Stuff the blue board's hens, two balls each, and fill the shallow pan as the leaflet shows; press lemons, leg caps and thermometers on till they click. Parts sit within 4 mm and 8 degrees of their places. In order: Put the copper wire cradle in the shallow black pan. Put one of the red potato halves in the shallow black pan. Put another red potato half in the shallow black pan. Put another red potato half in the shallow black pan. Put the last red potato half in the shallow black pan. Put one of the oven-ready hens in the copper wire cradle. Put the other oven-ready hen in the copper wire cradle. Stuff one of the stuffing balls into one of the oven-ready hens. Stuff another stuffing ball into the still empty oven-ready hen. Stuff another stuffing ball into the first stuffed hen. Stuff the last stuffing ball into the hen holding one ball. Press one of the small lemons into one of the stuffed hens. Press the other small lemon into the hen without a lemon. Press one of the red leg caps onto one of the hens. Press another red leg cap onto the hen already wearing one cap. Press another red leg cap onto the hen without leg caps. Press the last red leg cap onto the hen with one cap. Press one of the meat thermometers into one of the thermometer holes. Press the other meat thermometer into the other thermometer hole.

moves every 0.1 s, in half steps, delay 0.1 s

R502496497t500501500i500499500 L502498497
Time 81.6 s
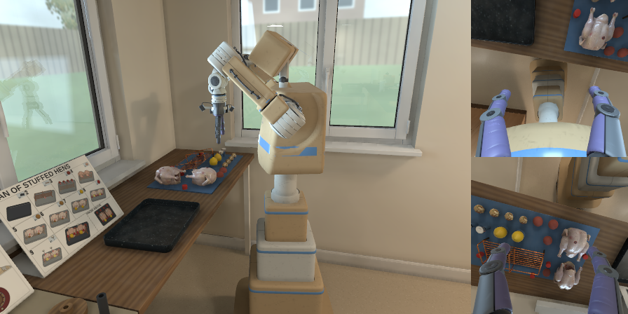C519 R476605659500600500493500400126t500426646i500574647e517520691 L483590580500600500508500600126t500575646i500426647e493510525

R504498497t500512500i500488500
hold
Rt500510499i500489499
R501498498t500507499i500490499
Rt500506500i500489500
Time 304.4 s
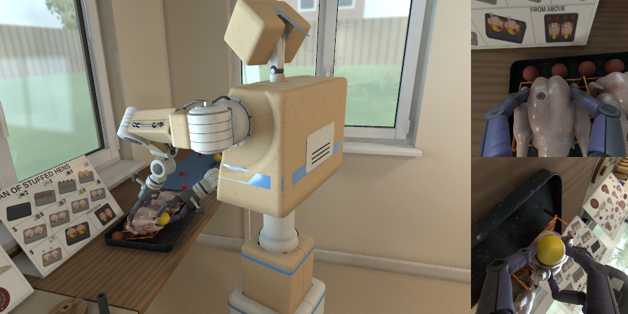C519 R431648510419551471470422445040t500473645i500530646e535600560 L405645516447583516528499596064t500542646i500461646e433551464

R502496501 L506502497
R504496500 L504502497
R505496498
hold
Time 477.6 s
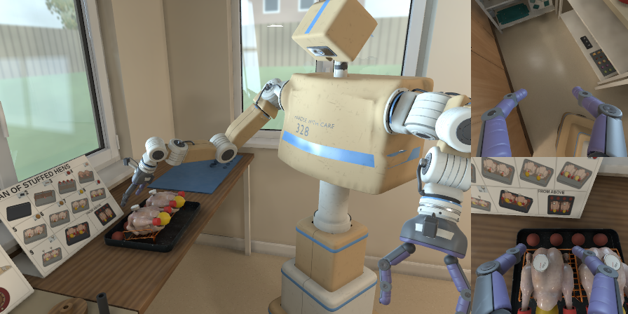C519 R400630517447584516527499596076t500453646i500546646e487593546 L570603350466584457421500561075t500546646i500454647e644538366

R509518500
R515540497500502500500i500499500
R519552495t500504500i500493500
R521552496i500497500
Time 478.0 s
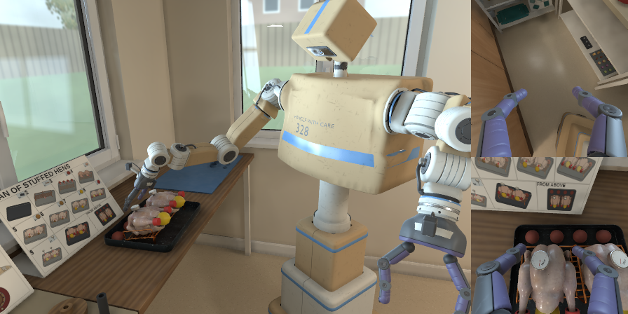C519 R403638516448584516528499596074t500454646i500545646e489595546 L570603350466583456421500561075t500546646i500454647e644538366

R520546497t500506500i500490500
R514532499t500501500i500501500
R509518500
hold
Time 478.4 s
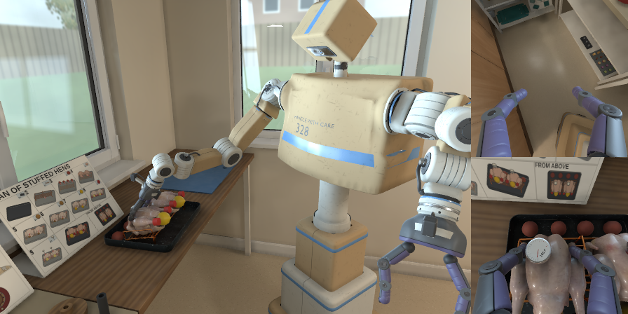C519 R405645515447583516528499596067t500458646i500542646e492597546 L570603350466583456421500561075t500546646i500454647e644538366

Rt500498500i500502500
Rt500503500i500495500
Rt500512499i500481498
Rt500521496i500469493
Rt500524495i500465491
Rt500525495i500464491
Rt500524495i500465491
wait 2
R507502504
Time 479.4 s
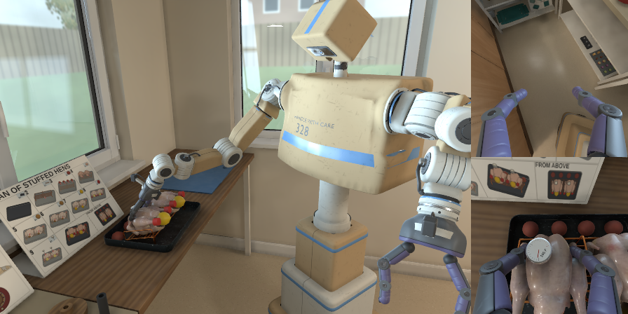C519 R405645515447583516528500596063t500461646i500540646e492598546 L570603350466583456421500561075t500546646i500454647e643538366

R506502506501498498500
R506502506501496498500
R508502507
R507502508500498500500
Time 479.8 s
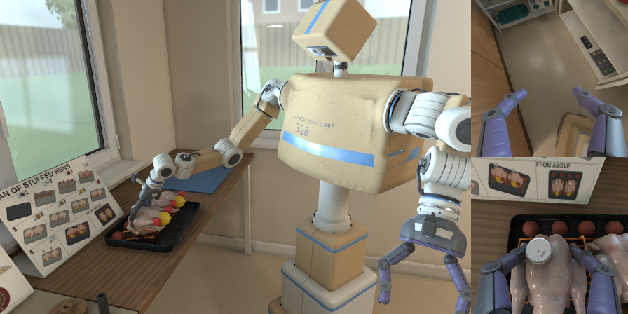C519 R406645515447583515527500596062t500460646i500539646e492598546 L570603350466583456421500561075t500546646i500454647e644538366

hold
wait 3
R503502506
R502502505
R501502507501500498500
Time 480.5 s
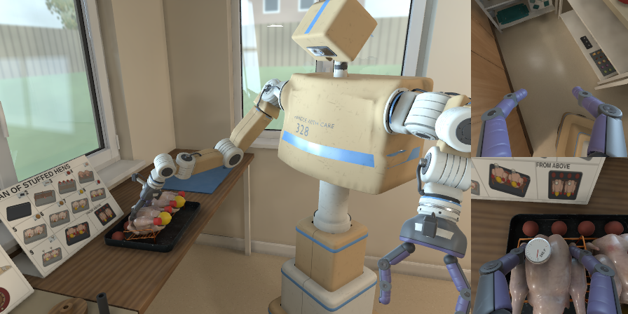C519 R406645516446583515527500596062t500460646i500539646e492598547 L570603350466583456421500561075t500546646i500454647e644538366

hold
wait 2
R502502505501500498500
R501502507501502498500t500519497i500474495
Rt500506499i500491499
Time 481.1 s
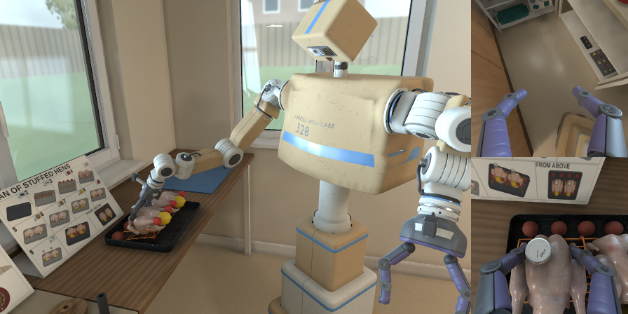C519 R405645516447583515527500596062t500460646i500539646e492598546 L570603350466583456421500561075t500546646i500454647e643538366

Rt500499500i500501500
Rt500497500i500503500
R502502505t500498500i500503500
hold
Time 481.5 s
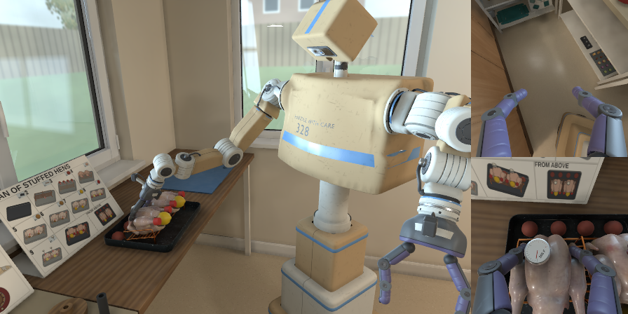C519 R405645516447583515528500596066t500457645i500540646e492598546 L570603350466583456421500562075t500546646i500454647e643538366

hold
Rt500499500i500504500
R502498505t500496500i500507500
R499486506t500495501i500508501
R494470506i500509501
R488452505i500505500
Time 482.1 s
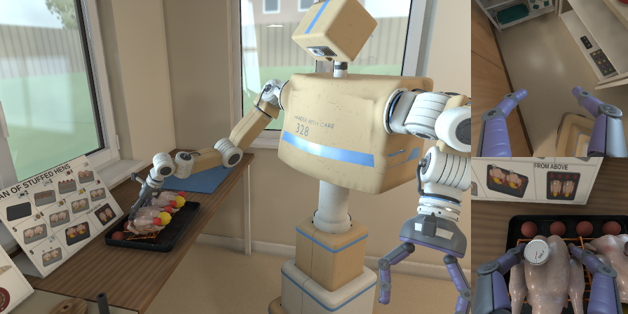C519 R405643517447584516528500596077t500453646i500547647e491597546 L570603350466583456421500561075t500546646i500454647e643538366

R487440507t500501500i500499500
R497436510501498498500
R508430514501494498500
R530432519499490497500
